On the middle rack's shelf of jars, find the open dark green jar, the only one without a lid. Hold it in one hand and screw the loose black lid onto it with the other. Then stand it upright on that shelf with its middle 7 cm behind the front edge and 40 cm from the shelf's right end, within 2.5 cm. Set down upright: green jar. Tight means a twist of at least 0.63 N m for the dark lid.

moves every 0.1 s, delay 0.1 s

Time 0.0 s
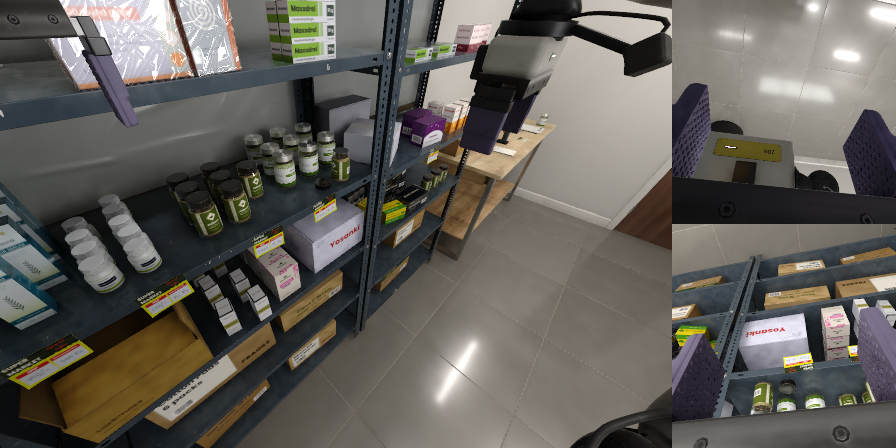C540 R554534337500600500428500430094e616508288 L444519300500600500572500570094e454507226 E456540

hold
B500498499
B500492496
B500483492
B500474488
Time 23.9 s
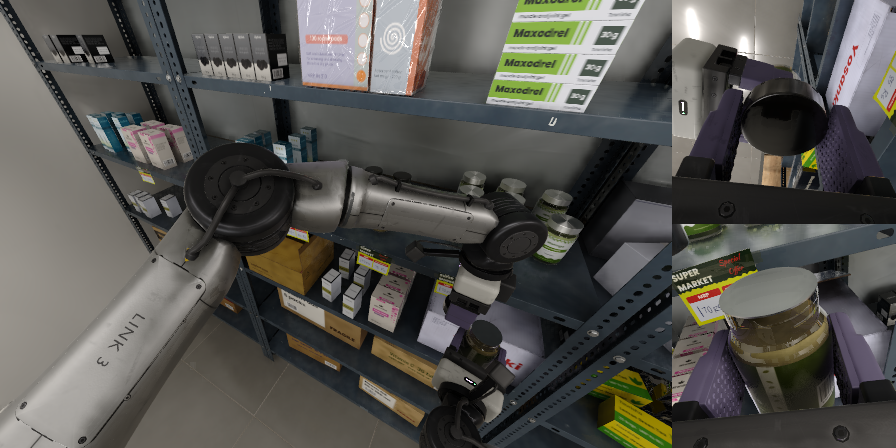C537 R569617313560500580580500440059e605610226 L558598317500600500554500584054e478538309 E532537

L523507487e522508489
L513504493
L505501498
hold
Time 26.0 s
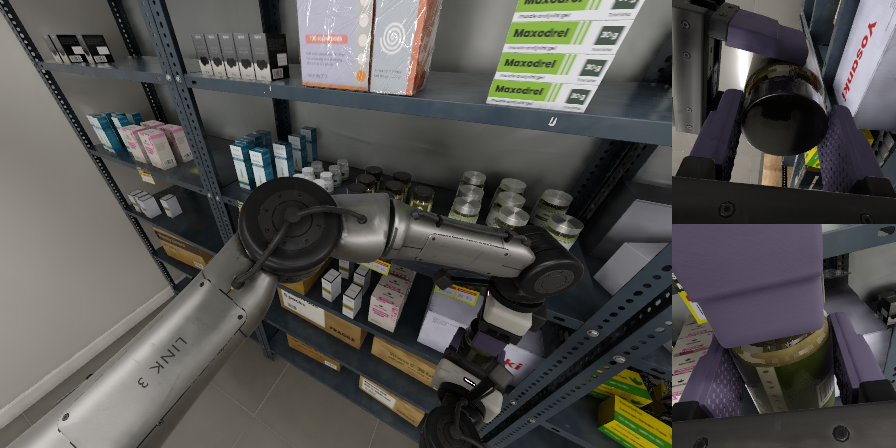C537 R569617313560501580580499440059e605610226 L568607312500600500554500584054e488545306 E532537

hold
hold
hold
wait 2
L500500501500507500500
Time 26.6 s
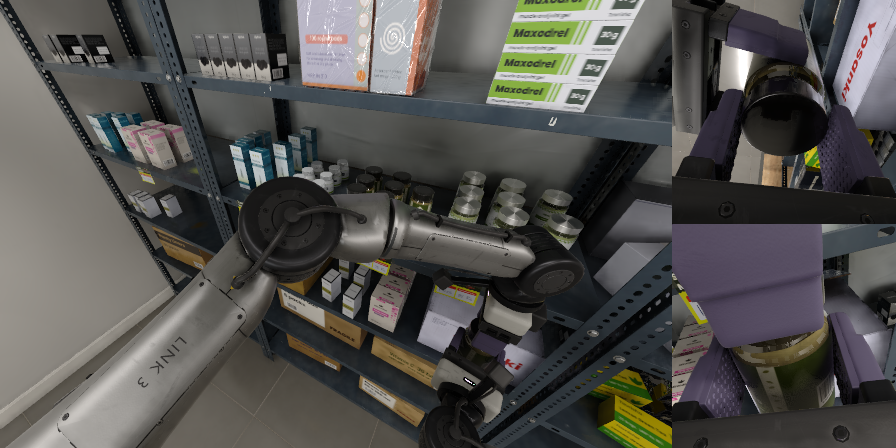C537 R569617313560500580580500440059e605610226 L568607312500600500554500584054e488545306 E532537

L500501501500521500500
L500502501500534500500
R500499500 L500503500500542500500
L500503500500545500500
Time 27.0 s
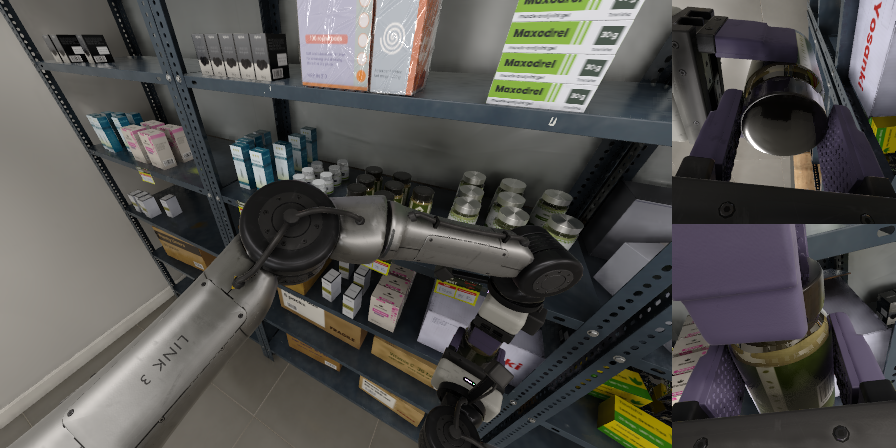C537 R569617313561501580580500439059e605610226 L568607312500600500574500568054e487547307 E532537

L500502500500547500500
L500502501500548500500
L500502501500547500500
L500502500500547500500
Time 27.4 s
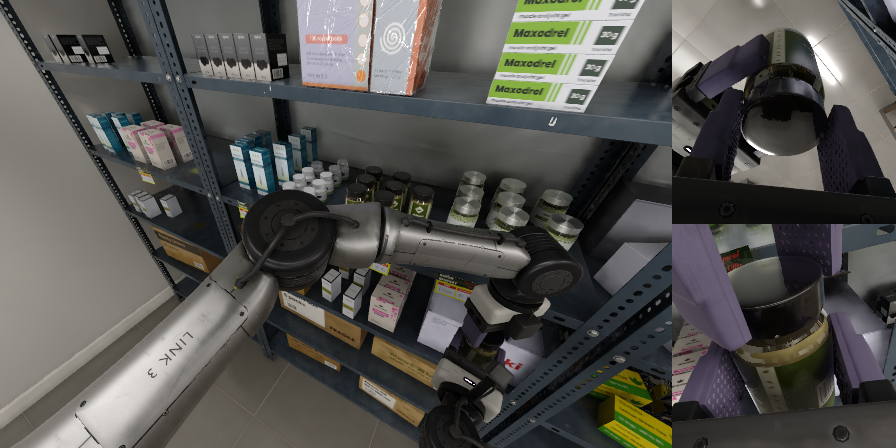C537 R569617313561501579579500439059e605610226 L568607312500600500600500508054e487551309 E532537

L500503500500547500500
L500502500500548500500
L500502500500548500500
L500502500501547500500
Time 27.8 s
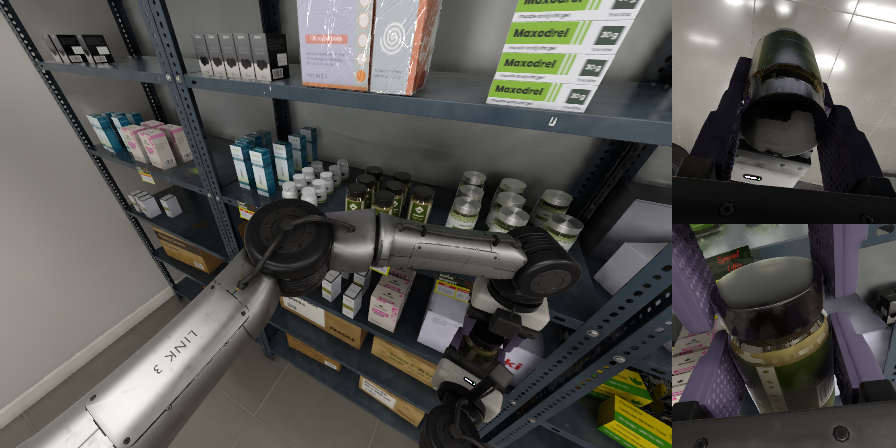C537 R569617313561501579579500439059e605610226 L568607312500600499583499445054e486555311 E532537

L500503500501547500500
L500503500500547500500
L500502500500548500500
L500502500501548500500
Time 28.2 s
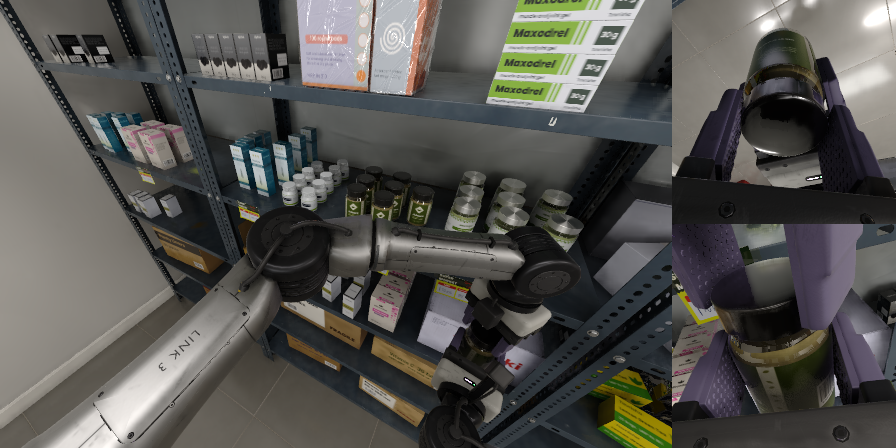C537 R569617313561501579579500439059e605610226 L568608312501600499531499405054e486559312 E532537

L500502500501548500500
L500503500501547501500
L501502500501547501500
L501502500501547500500
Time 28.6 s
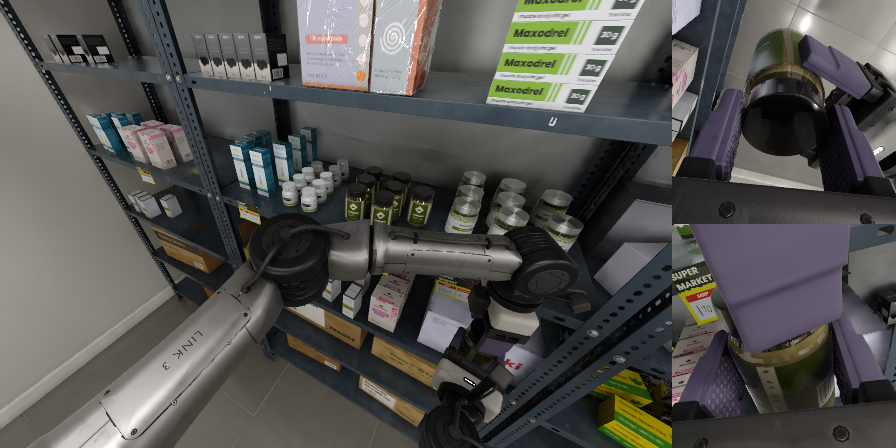C537 R569617313561500580580500439059e605610226 L568608312500600500465500406054e486562313 E532537

L500502500501548500500
L500503500501548500500
L500502500501548500500
L500502500501547500500
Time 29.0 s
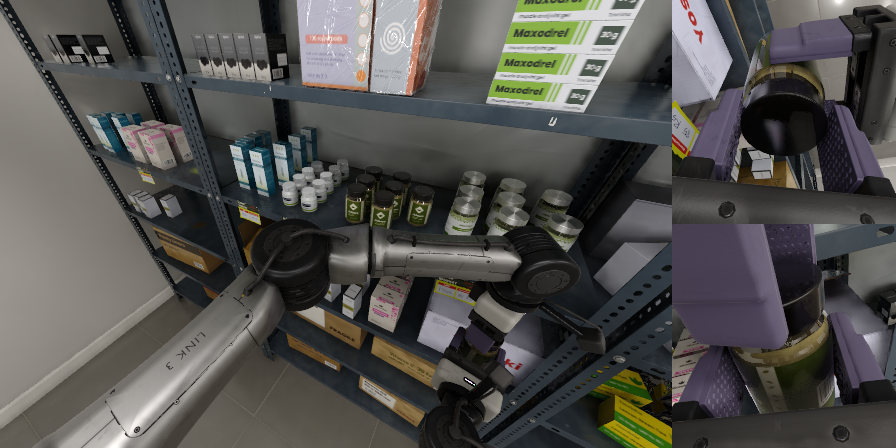C537 R569617313561500580580500439059e605610226 L568608312500600500419500441054e486565313 E532537

L500502500501545500500
L500503500501542500500
L501502500501536500500
L500502500501530500500
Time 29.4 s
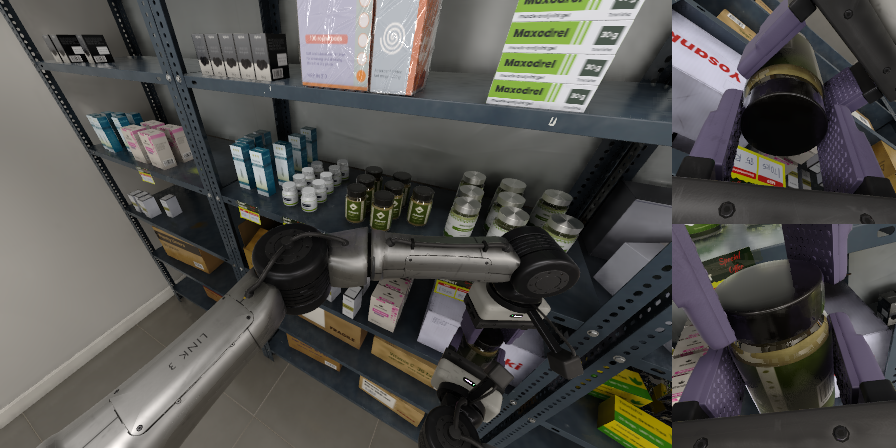C537 R569617313561500580580500439059e605610226 L568608312500600500400500502054e486567314 E532537

L500502500501525500500
L500503500500521500500
L500502500500516500500
hold
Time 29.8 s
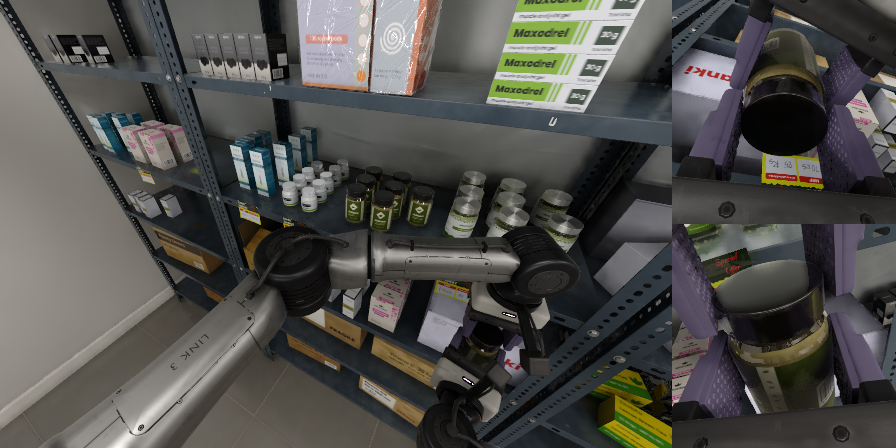C537 R569617313562500578578500438059e604610227 L568608312501600500408501539054e486568313 E532537

hold
L500502500501504500500
hold
L500502500501504500516
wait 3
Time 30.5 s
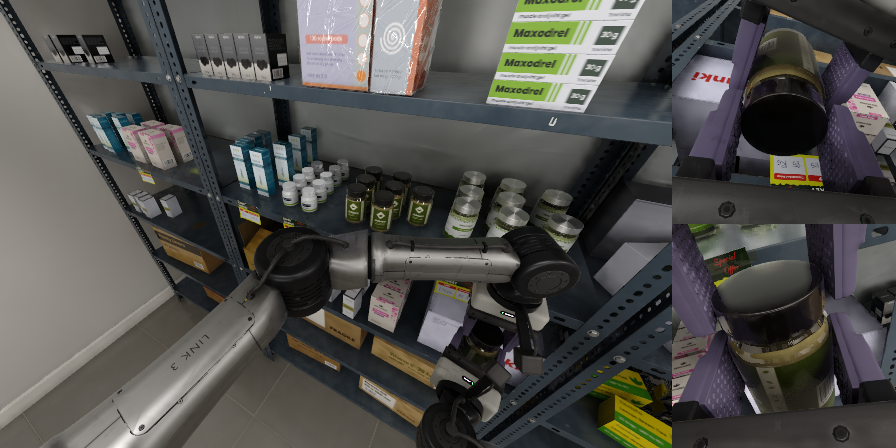C537 R569617313563500578578500437059e604611227 L568608312501600500411501546054e486568313 E532537

hold
L500500499
L500493499
L500480500
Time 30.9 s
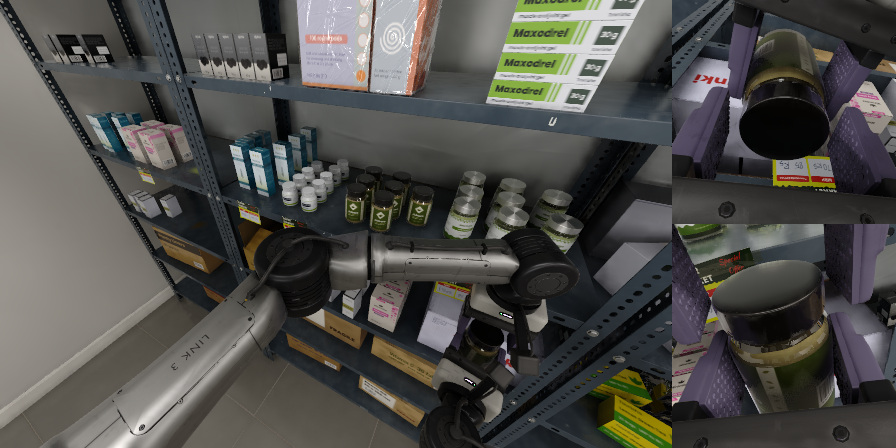C537 R569617313560500580580500440059e605610226 L568608312501600500413501549070e486568314 E532537

L500465499
L498453498e501473495
R498494502 L497447496e501468493
R493484504 L496444494e501469492
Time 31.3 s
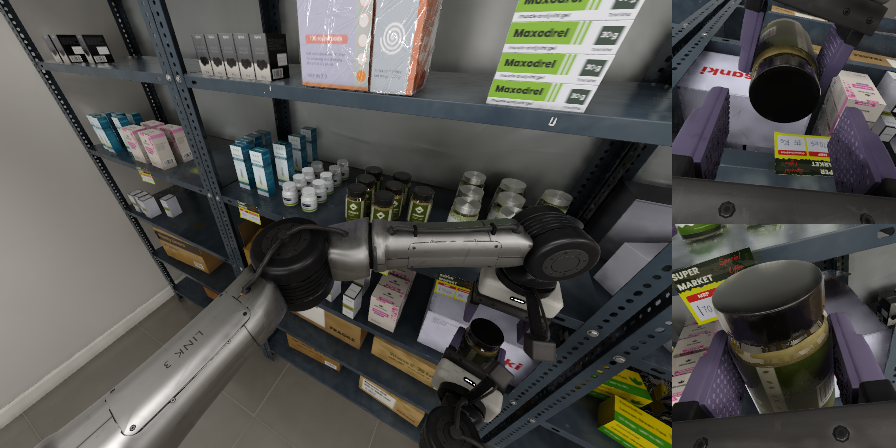C537 R569617313560500580580500440059e605610226 L567596311501600500413500549070e486562312 E532537

R488471507 L496444492e502470490
R484461509 L495444492e502468488
R481456512500499500500 L495445492e501462484
R480458515500497500500 L495444492e501460481
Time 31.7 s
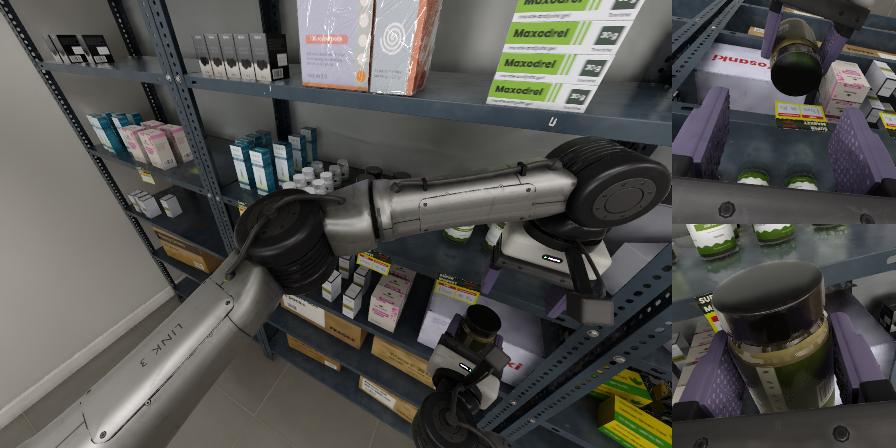C537 R564607315560500580580500440059e603606231 L566573308501600500413501549070e487549308 E532537

R479467521500494500500 L495446491e500459478
R479476526501491500500 L493449488e498460477
R479486532501487500500 L492456488e497466479
R478493536500484500500 L492466489e497477485
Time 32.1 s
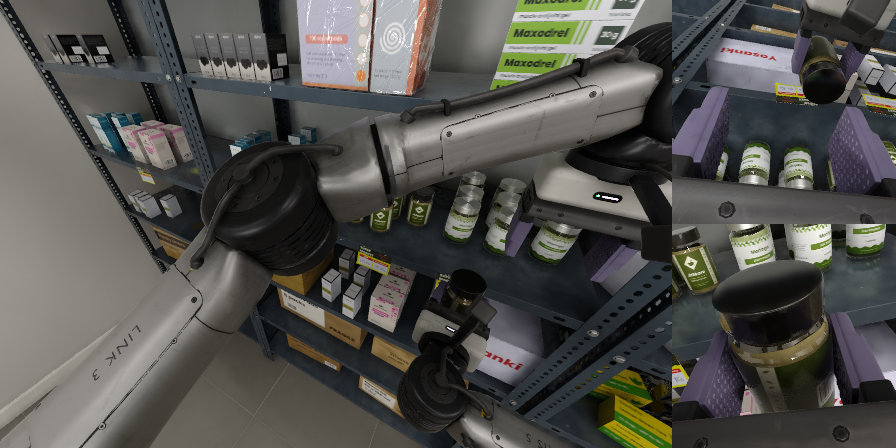C537 R556593324554500584584500446059e598598239 L563551304501600500413500549070e486532300 E532537

R478498539500482500500 L495480492e499488492
R478500540500481501500 L498491496e500495497
R481501542500482501500
R486501543500485500500
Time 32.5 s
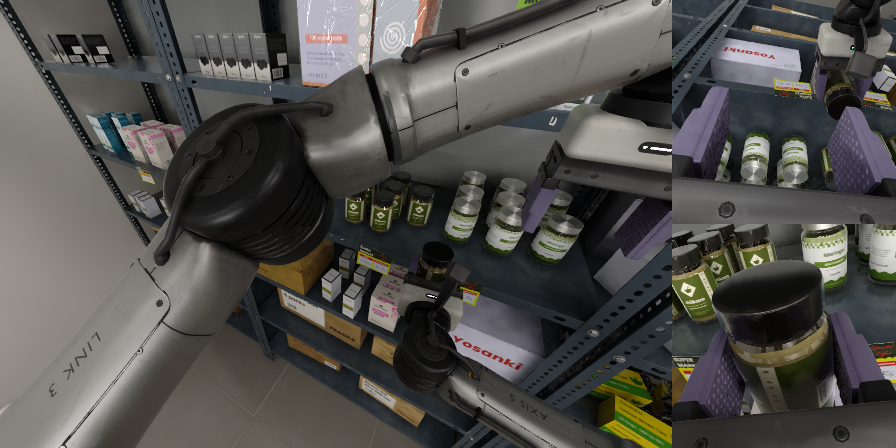C537 R547591339533500594594500467059e594595244 L561541301501600500413500549070e485525296 E532537

R492502546500489500500
R500502548500494500500
R506502550500497500500
R510503550
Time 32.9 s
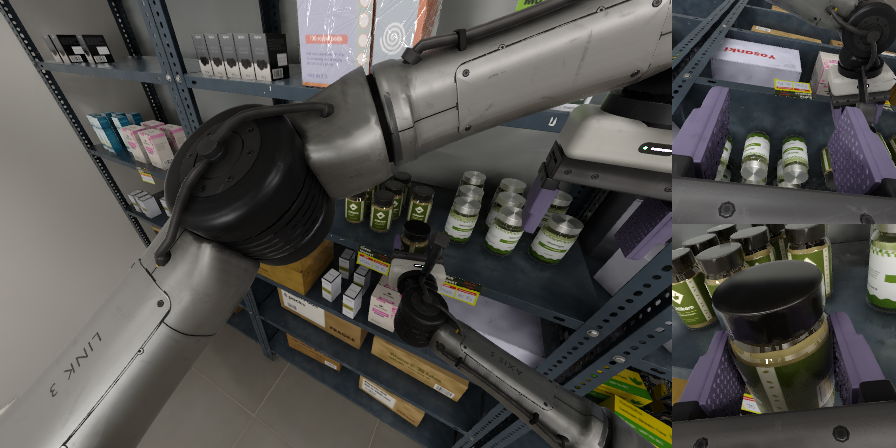C537 R543591356518500598598501482059e587593250 L561541301501600500413500549070e485525296 E532537

R510504545
R508504535
R505505523
R504509513
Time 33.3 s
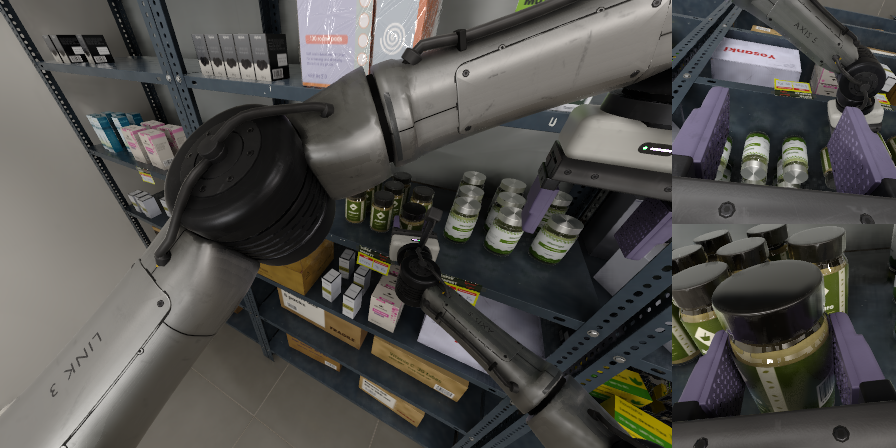C537 R546592376517500599599501483059e574591257 L561541301501600500413500549070e485526296 E532537

R502510505500500500514
R501507501
hold
hold
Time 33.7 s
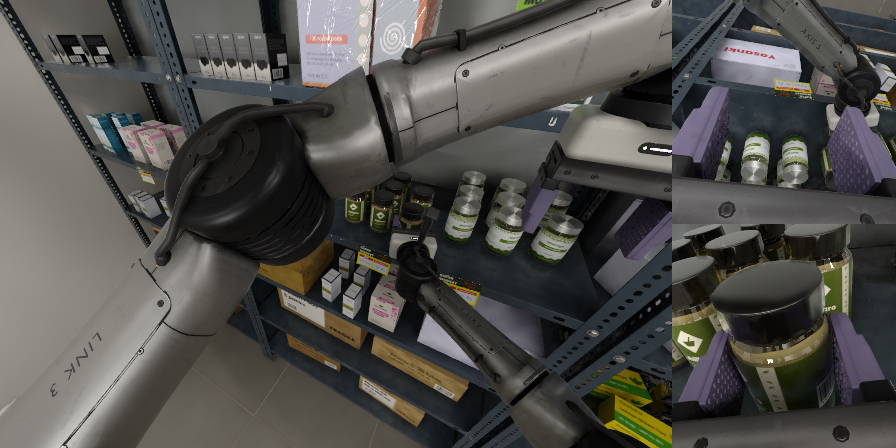C537 R547595380517500599599501483059e571593259 L561541301501600500413500549070e485525296 E532537

hold
hold
hold
hold
R498499489
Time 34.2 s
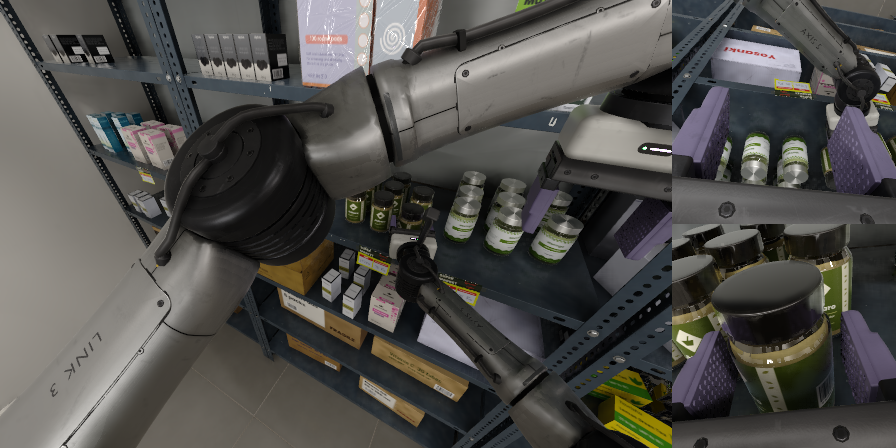C537 R547595380517500599599501483073e571593259 L561541301501600500413500549070e485526296 E532537

R496498476
R494497461
R493495454
R492491451
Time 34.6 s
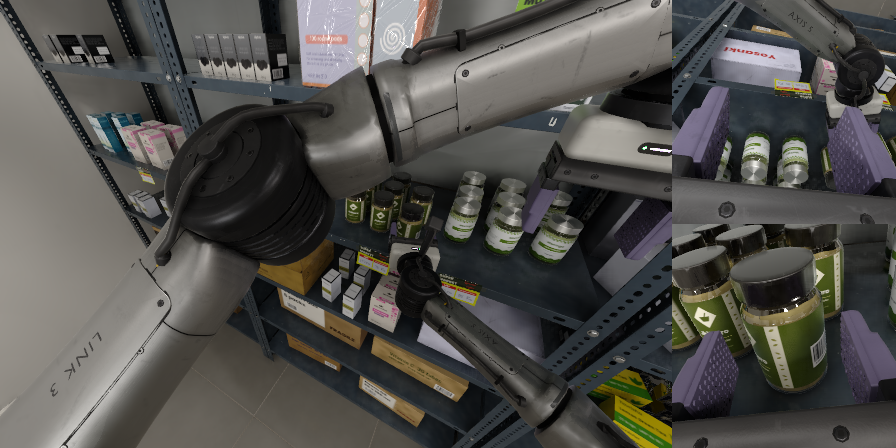C537 R545594368517500599599501483073e579594255 L561541301501600500413501549070e485526296 E532537

R492489454
R494490463
R496493474
R498496487e508495495
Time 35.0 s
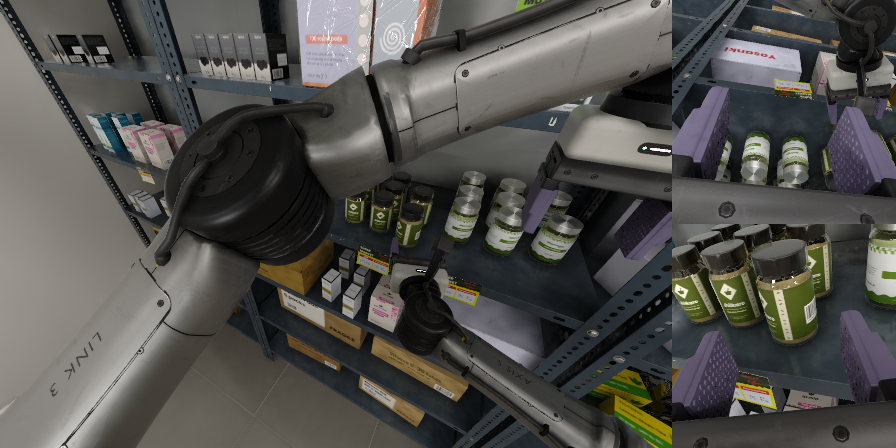C537 R542591351517501599599501483073e590594247 L561541301501600500413501549070e485525296 E532537

R499498495
hold
R500500500
hold
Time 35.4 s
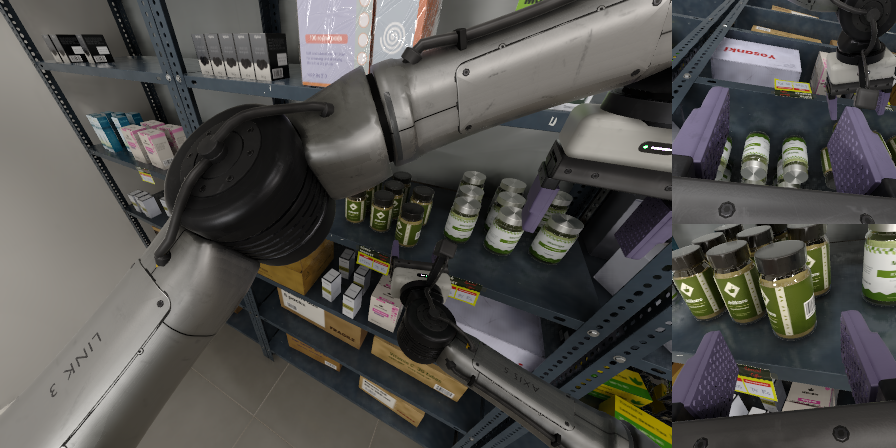C537 R542590349517500599599501483073e592593246 L561541301501600500413500549070e485525296 E532537

hold
hold
hold
hold
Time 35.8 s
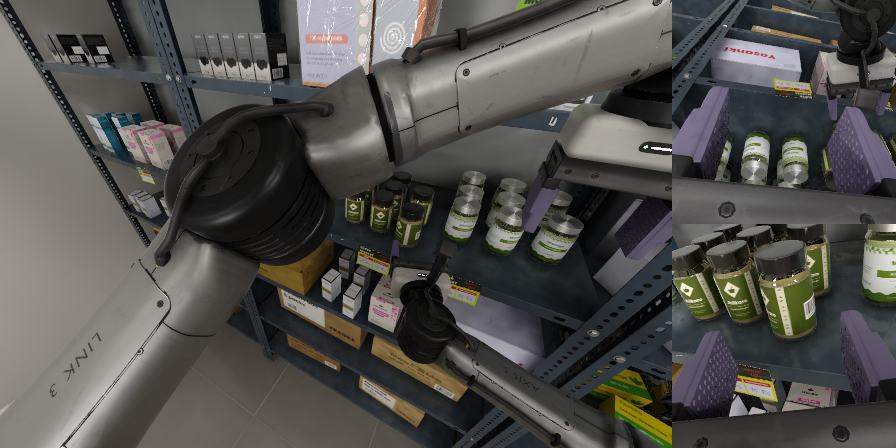C537 R542590349517500599599501483073e592593246 L561541301501600500413500549070e485525296 E532537

hold
hold
hold
hold
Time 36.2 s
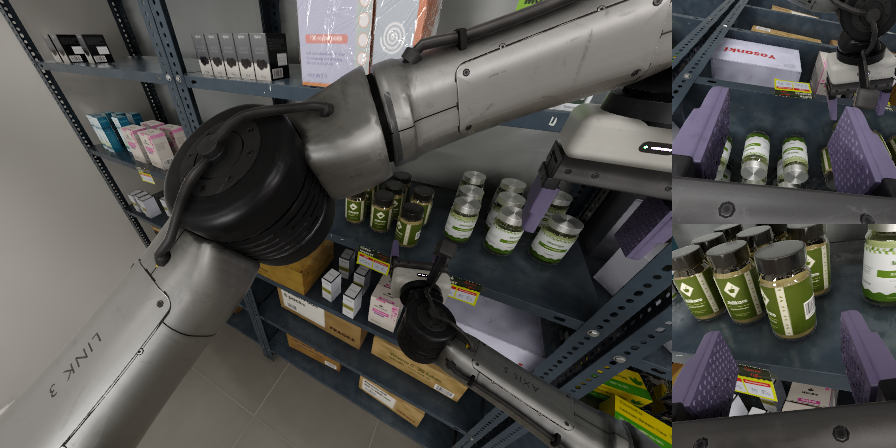C537 R542590349517500599599501483073e592593246 L561541301501600500413500549070e485525296 E532537

done
